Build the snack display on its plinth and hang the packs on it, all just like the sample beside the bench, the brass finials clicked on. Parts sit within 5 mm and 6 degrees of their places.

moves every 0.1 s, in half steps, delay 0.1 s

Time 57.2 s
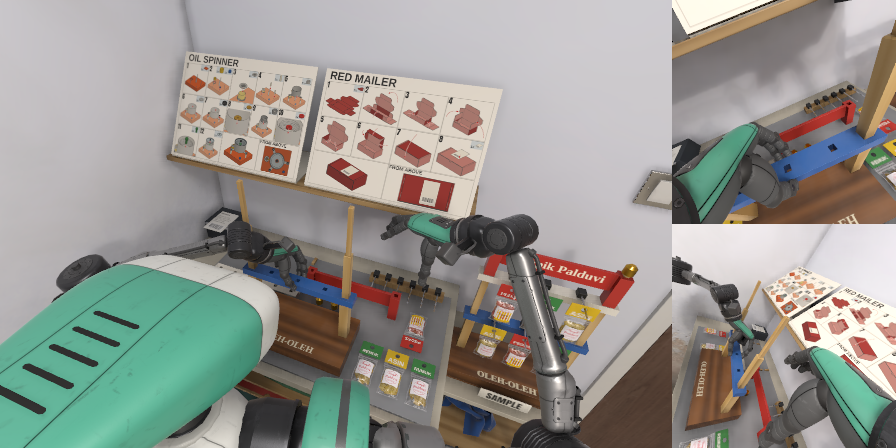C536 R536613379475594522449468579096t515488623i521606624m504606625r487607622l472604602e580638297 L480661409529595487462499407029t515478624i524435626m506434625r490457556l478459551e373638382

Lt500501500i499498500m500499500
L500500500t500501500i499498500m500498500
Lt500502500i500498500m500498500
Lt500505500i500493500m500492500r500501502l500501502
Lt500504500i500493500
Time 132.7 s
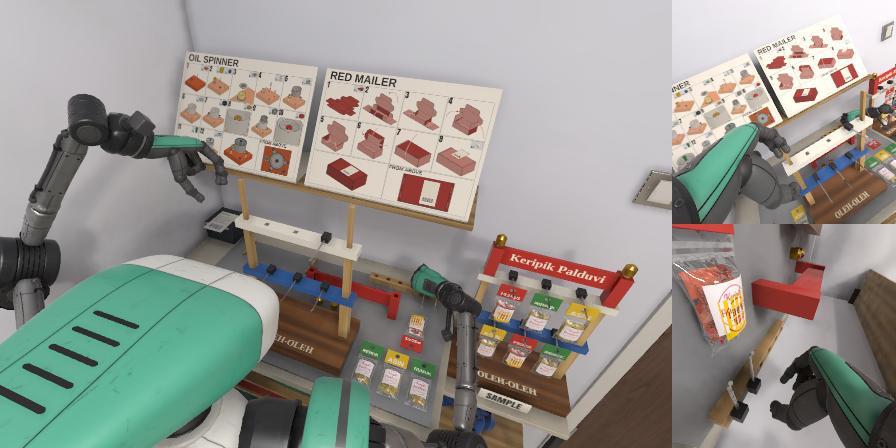C536 R575689440534547582408500538016t515525624i515568626m506543574r490540566l479539559e560681315 L439589401535594498451517414043t515482625i524424626m507424626r490460566l479461559e357614371

R503530500500496500500
R503538500500496500500
R500536500
R502530499
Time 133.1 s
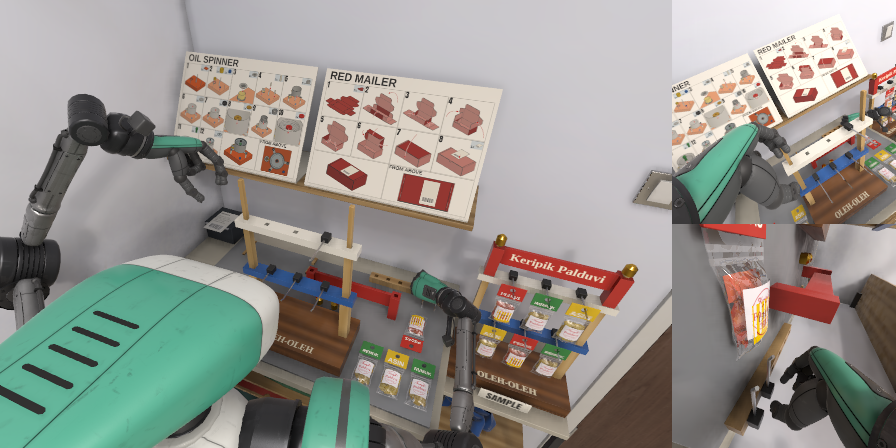C536 R575696440531547583406500535016t515525624i515568626m506543574r490540566l479539559e558683316 L439589401535594498451517414043t515482625i524424626m507424626r490460566l479461559e357614371

R499518498
R499508498
hold
hold
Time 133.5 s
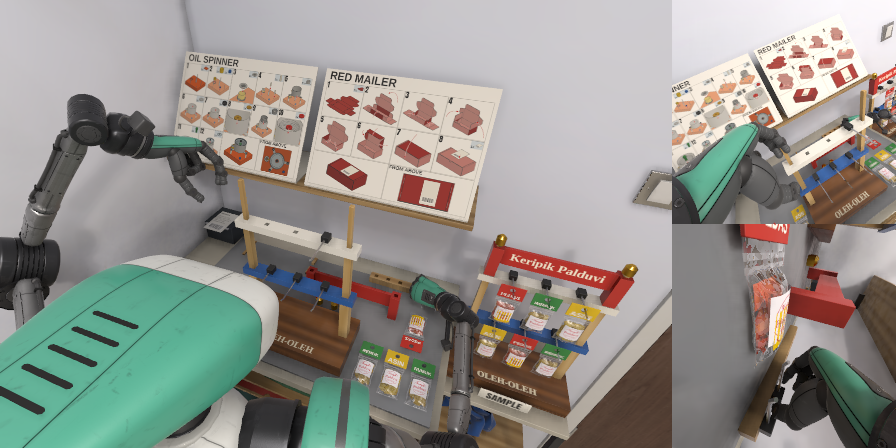C536 R575699440531547583406500535016t515525624i515568626m506543574r490540566l479539559e557684316 L439589400535594498451517414043t515482625i524424626m507424626r490460566l479461559e357614371

Rt500504501i500494500
hold
Rt500505500i500494500
Rt500506500i501494500
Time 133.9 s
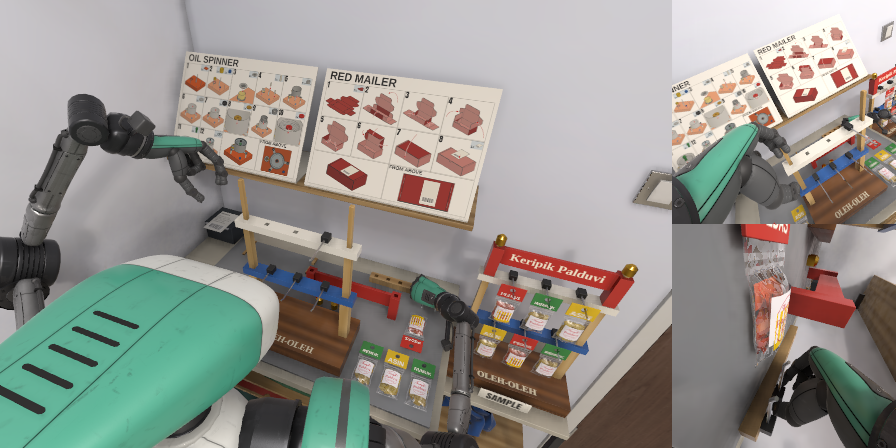C536 R575699440531547583406500535010t515528625i515564626m506543574r490540566l479539559e557684315 L439589401535594498451517414043t515482625i524424626m507424626r490460566l479461559e357614371

Rt500506500i501494500
R500500500t500501500i501493500
Rt501506498i501493498
Rt501513495i502487495m500500497r500500497l500500498
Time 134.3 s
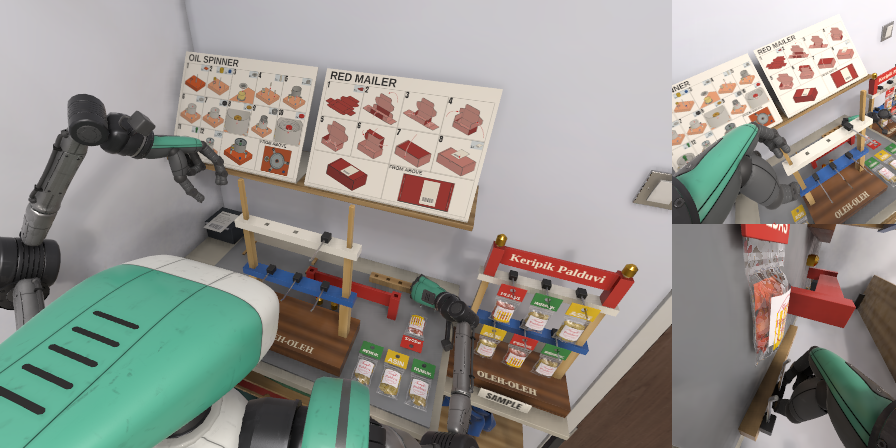C536 R575699440531547583406500535007t515530625i516560627m506543574r490540566l479539559e557684315 L439589400535594498451517414043t515482625i524424626m507424626r490460566l479461559e357614371

Rt502520493i503483493l501500497
Ri503484493m500500497r500500497
Rt502519494i503483493m500500497r500500497l501501498
R502500499m500500497r500500497l501501498
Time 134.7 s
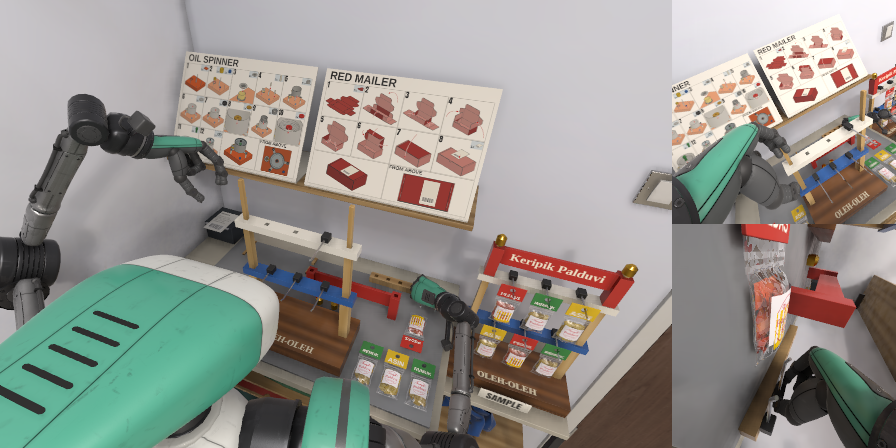C536 R575699440531547583406500535005t515532624i517559626m506544571r490540563l479539556e557684316 L439589400535594498451517414043t515482625i524424626m507424626r490460566l479461559e357614371

R503500497m500500497r500500497l500500498
Ri502482493m500500497r500500497l500500498
hold
R502500499m500500497r500501497l500501498
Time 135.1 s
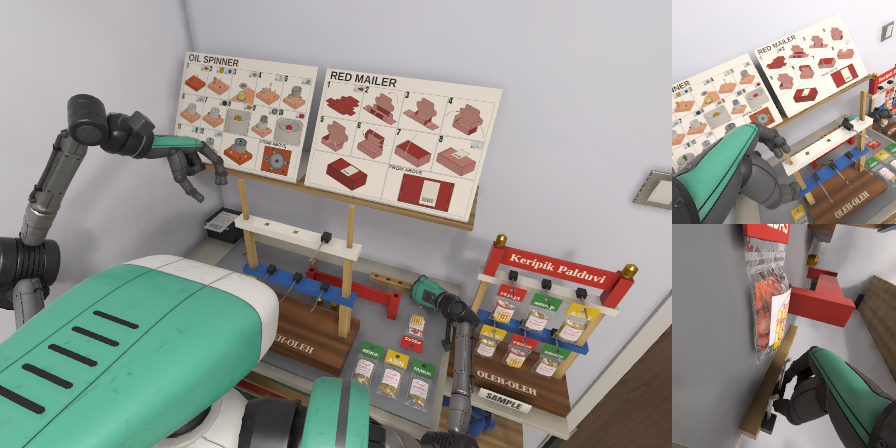C536 R575699440531547583406500535004t515532624i517559626m506544567r490540559l479540554e557684315 L439589401535594498451517414043t515482625i524424626m507424626r490460566l479461559e357614371

hold
hold
R502484499m500501498r499501499l500501499
R502468499
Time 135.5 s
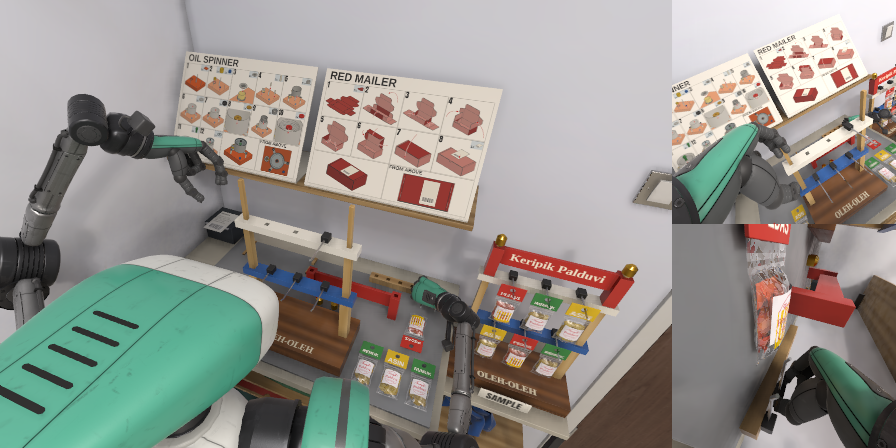C536 R575699440531547583406500535004t515532624i516559626m506544565r491541557l479541552e557684315 L439589401535594498451517414043t515482625i524424626m507424626r490460566l479461559e357614371

R502456496
R502452487t502518494r500502499
R505442466500502503500
R506432447
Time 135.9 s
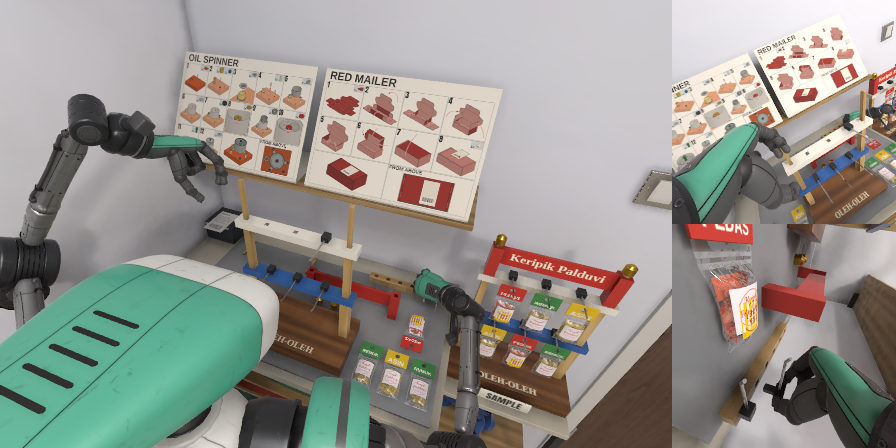C536 R576690438531547582407500535005t516532624i516559626m506545563r490543556l478542551e560682314 L439589401535594498451517414043t515482625i524424626m507424626r490460566l479461559e357614371

R505424432500504503500
R502422426498504504500
R498422428498504504500
R496422429497506503500
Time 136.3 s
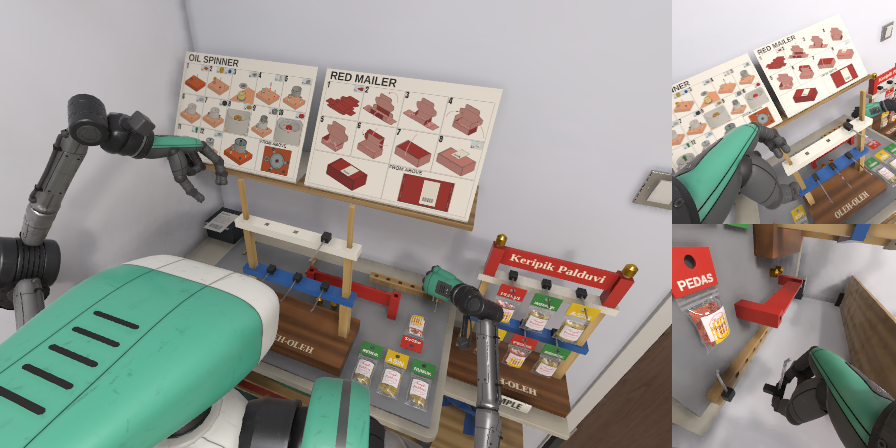C536 R577673423532548581408498538005t516532624i516559626m506545563r490543556l478542551e565678303 L439589400535594498451517414043t515482625i524424626m507424626r490460566l479461559e357614371

R491422429495506504500
R488420428495506504500
R483420429494506502500
R480420432494506502500
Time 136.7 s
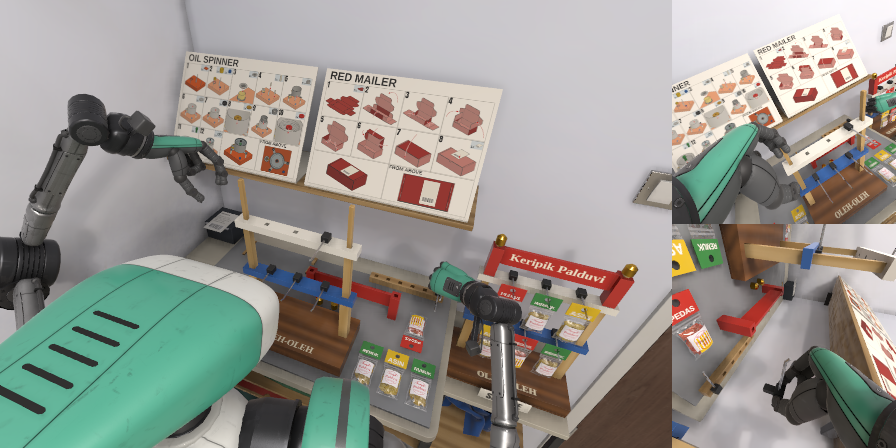C536 R575657407535551578410497543005t516532624i516559626m506545563r490543556l478542551e567675293 L439589401535594498451517414043t515482625i524424626m507424626r490460566l479461559e357614371

R475420435494508502500
R470420436494508502500
R464420438494506502500
R457420442493506501500
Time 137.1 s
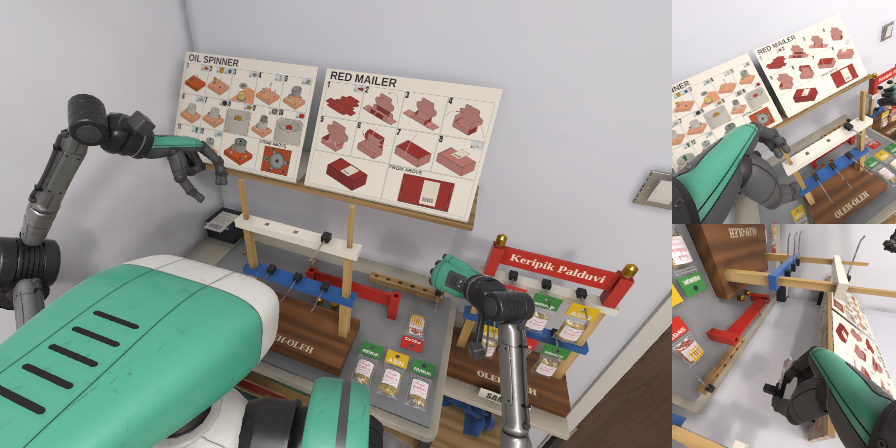C536 R569640393538555574412497547005t516532624i516559626m506545563r490543556l478542551e569672290 L439589400535594498451517414043t515482625i524424626m507424626r490460566l479461559e357614371

R450422446493508501500
R444422451493508501500
R436426457494506502500
R430430466493504501500
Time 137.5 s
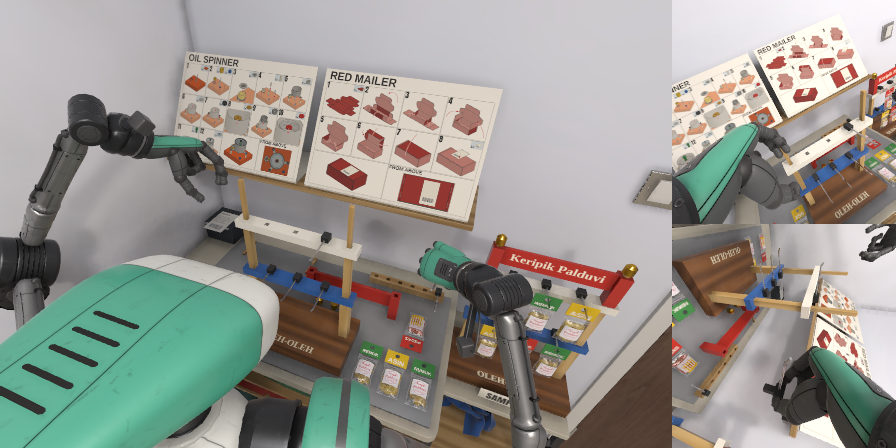C536 R558623381542558570415499552005t516532624i516559626m506545563r490543556l478542551e574662292 L439589400535594498451517414043t515482625i524424626m507424626r490460566l479461559e357614371

R422436475494504500500
R413440483496504501500
R407450494497500500500
R405458504499498498500
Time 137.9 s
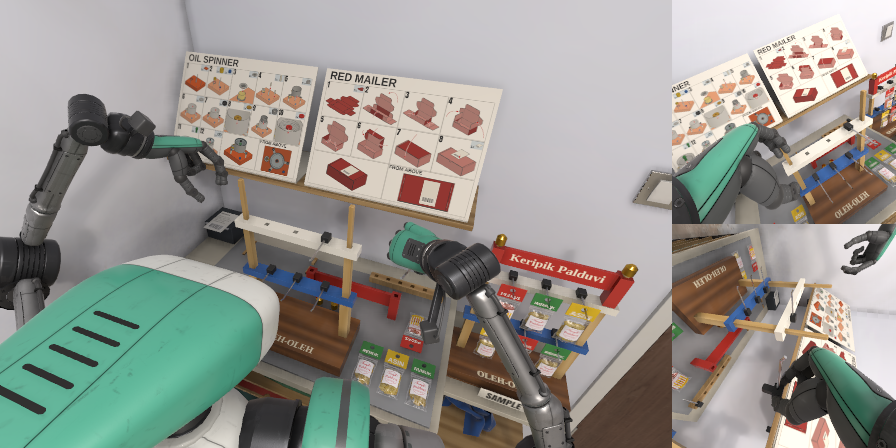C536 R540609376544561566416501555005t516532624i516559626m506545563r490543556l478542551e579641294 L439589400535594498451517414043t515482625i524424626m507424626r490460566l479461559e357614371

R403466513
R401474523502496499500
R401484533503494497500e473392508
R404494542504492499500
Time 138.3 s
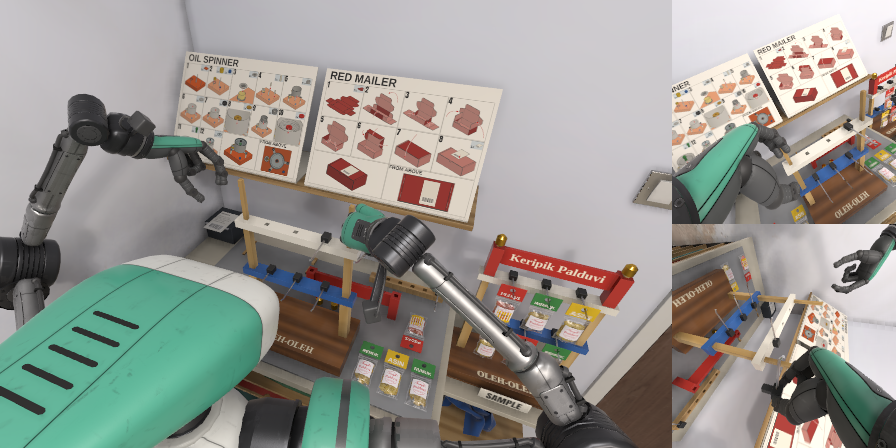C536 R518603380544560566416503554005t516532624i516559626m506545563r490543556l478542551e577614292 L439589400535594498451517414043t515482625i524424626m507424626r490460566l479461559e357614371

R406502550507490499500
R410506555510488499500
R414514557511488498500
R417520560511486498500
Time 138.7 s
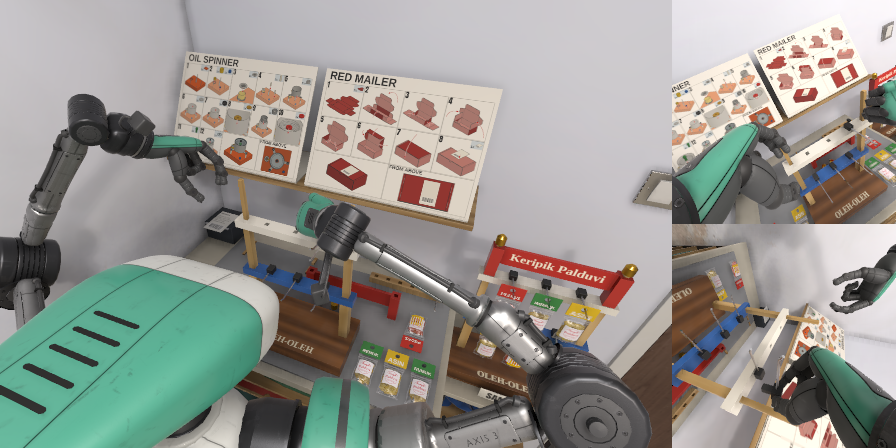C536 R498603391541556571413503548005t516532624i516559626m506545563r490543556l478542551e568593297 L439589401535594498451517414043t515482625i524424626m507424626r490460566l479461559e357614371

R422526563511484498500
R431530563514484498500
R450528552513488499500
R469522535510490499500
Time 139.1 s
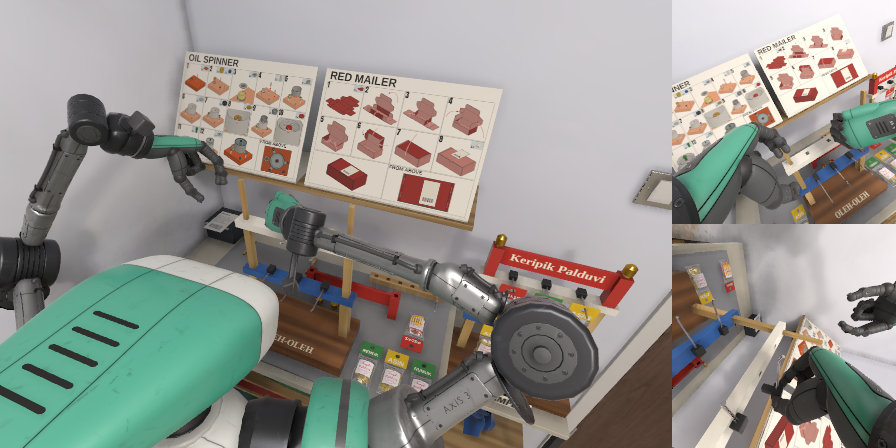C536 R482609404536549579408501540005t516532624i516559626m506545563r490543556l478542551e557581307 L439589401535594498451517414043t515482625i524424626m507424626r490460566l479461559e357614371

R486512517
hold
hold
hold
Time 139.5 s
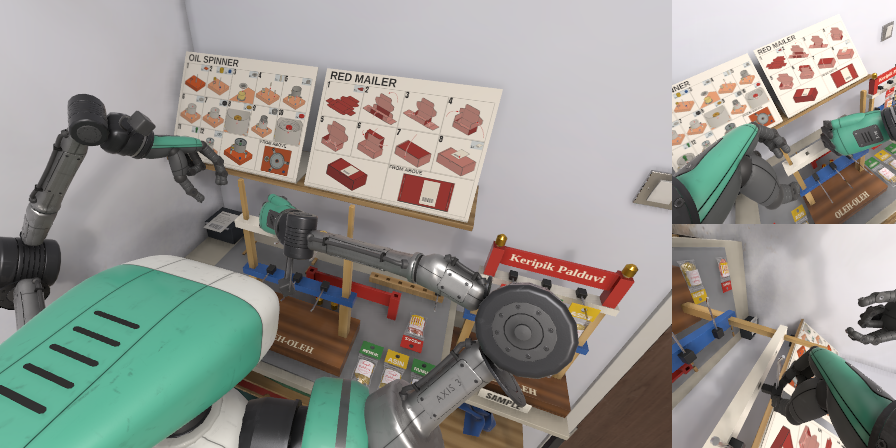C536 R479611407533547582407500537005t516532624i516559626m506545563r490543556l478542551e554579311 L439589400535594498451517414043t515482625i524424626m507424626r490460566l479461559e357614371

hold
hold
R501498502
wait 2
R500498500
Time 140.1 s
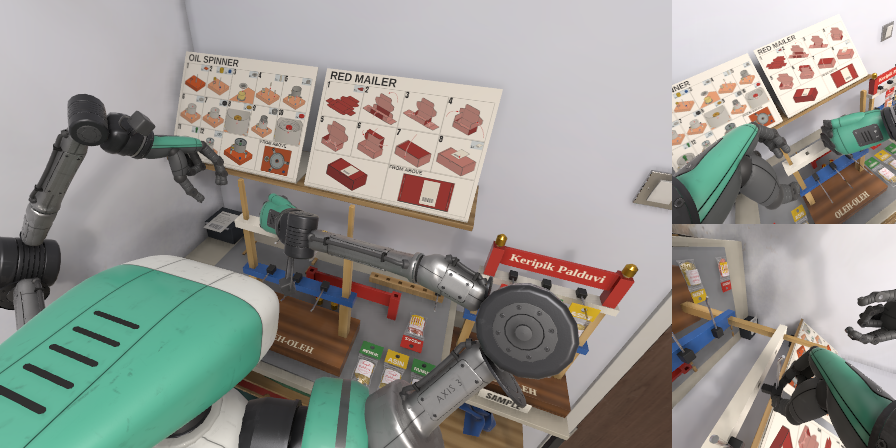C536 R479611408533547582407500537005t516532624i516559626m506545563r490543556l478542551e554579311 L439589400535594498451517414043t515482625i524424626m507424626r490460566l479461559e357614371

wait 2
R500498500497500503500
R502498499495498507500
R502498499495496507500
R502500499495498507500e512512505
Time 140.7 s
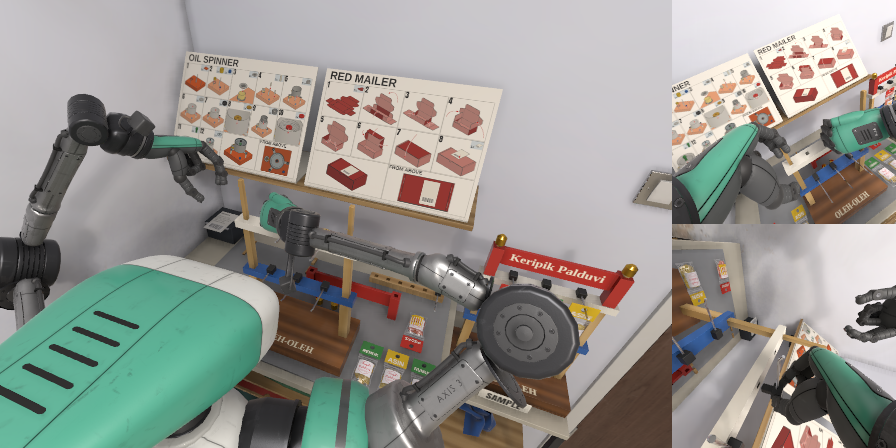C536 R479611408531549581407499537005t516532624i516559626m506545563r490543556l478542551e555580311 L439589401535594498451517414043t515482625i524424626m507424626r490460566l479461559e357614371

R499504498
R499508498
R500510500
R500510500
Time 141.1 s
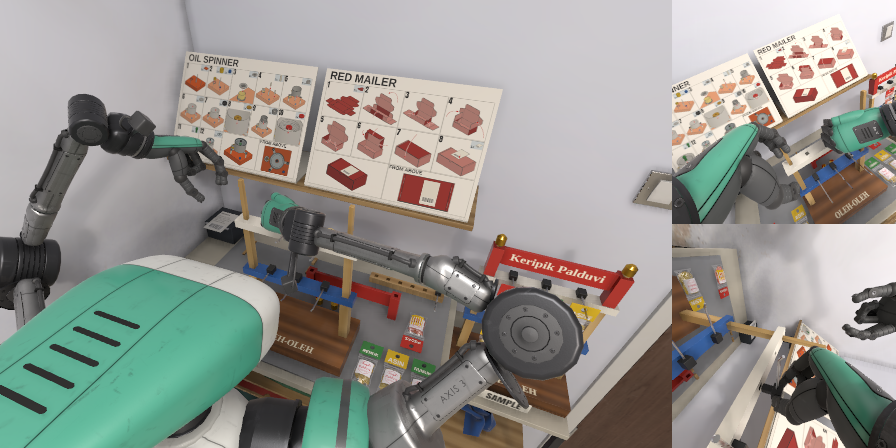C536 R479612407529551581407497536005t516532624i516559626m506545563r490543556l478542551e556581312 L439589401535594498451517414043t515482625i524424626m507424626r490460566l479461559e357614371

hold
R500502500
hold
hold
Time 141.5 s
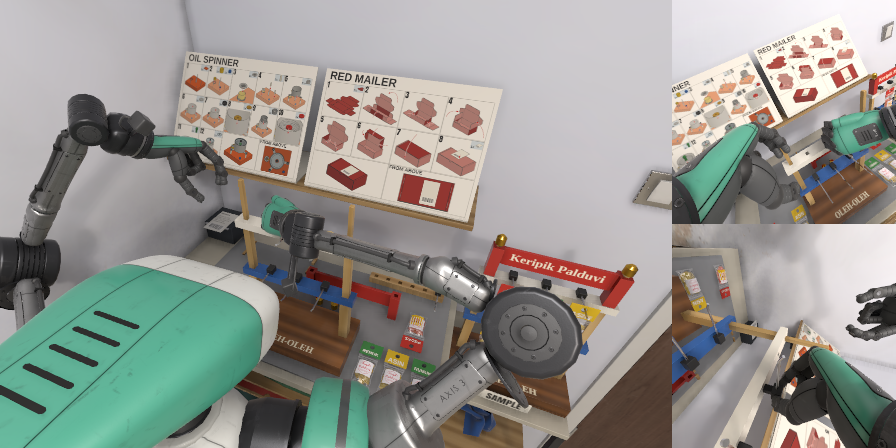C536 R479613408529551581407497536005t516532624i516559626m506545563r490543556l478542551e556581313 L439589401535594498451517414043t515482625i524424626m507424626r490460566l479461559e357614371

Rt503518494
hold
hold
R499500498
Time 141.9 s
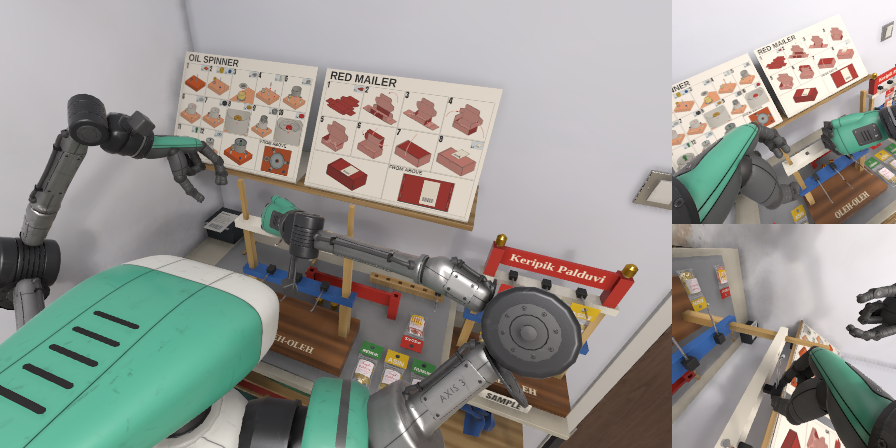C536 R479613408529551581407497536005t516532624i516559626m506545563r490543556l478542551e556581313 L439589401535594498451517414043t515482625i524424626m507424626r490460566l479461559e357614371

hold
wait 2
R502506499500498500500
R500512497499496498500
R499516498
